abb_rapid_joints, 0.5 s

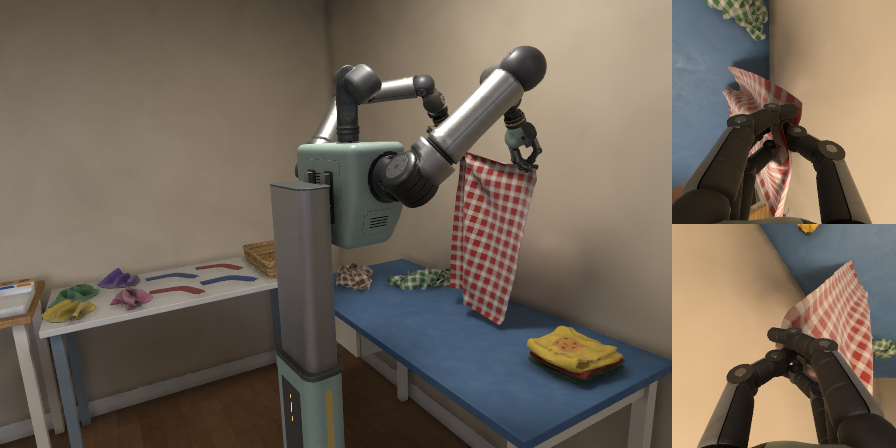R joints 141 29 -118 98 -71 16 13, 632 -168 1427, 50 -1 -86, -69 59 -41, 0, tips 0 6 139, 23 -8 141, 0 16 150, -23 -7 141. L joints 141 25 -115 94 -72 18 -28, 635 142 1443, 50 0 -87, 86 -9 50, 0, tips 0 -1 141, 23 6 141, 0 -15 149, -23 5 142. Torso joints 922. Base. Camera -630 -1044 1559, 51 84 -21, 85 -53 -5
T_ROB_R: MoveAbsJ [141.5,28.7,-117.7,97.5,-71.1,15.8,13.3], vmax, fine, tool0;
T_ROB_R: g_MoveTo 0.0;
T_ROB_R: Set_thumb [0.0,5.9,138.9];
T_ROB_R: Set_index [23.0,-8.0,140.9];
T_ROB_R: Set_middle [0.0,16.3,150.5];
T_ROB_R: Set_ring [-23.0,-6.9,141.4];
T_ROB_L: MoveAbsJ [141.0,25.4,-115.4,93.9,-72.3,17.5,-28.1], vmax, fine, tool0;
T_ROB_L: g_MoveTo 0.0;
T_ROB_L: Set_thumb [0.0,-0.6,140.9];
T_ROB_L: Set_index [23.0,5.5,141.2];
T_ROB_L: Set_middle [0.0,-14.9,148.9];
T_ROB_L: Set_ring [-23.0,4.5,142.0];
Set_torso [922.4];
Set_base [0.0,0.0,0.0];

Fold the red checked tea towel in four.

T_ROB_R: MoveAbsJ [141.5,28.8,-117.7,97.6,-71.1,15.8,13.3], vmax, fine, tool0;
T_ROB_R: Set_thumb [0.0,16.1,131.9];
T_ROB_R: Set_index [23.0,-8.1,140.9];
T_ROB_R: Set_middle [0.0,-9.4,139.8];
T_ROB_R: Set_ring [-23.0,-7.4,141.4];
T_ROB_L: Set_thumb [0.0,-14.1,132.0];
T_ROB_L: Set_index [23.0,4.9,141.2];
T_ROB_L: Set_middle [0.0,6.6,140.4];
T_ROB_L: Set_ring [-23.0,6.2,141.0];
Set_base [0.0,0.1,0.0];
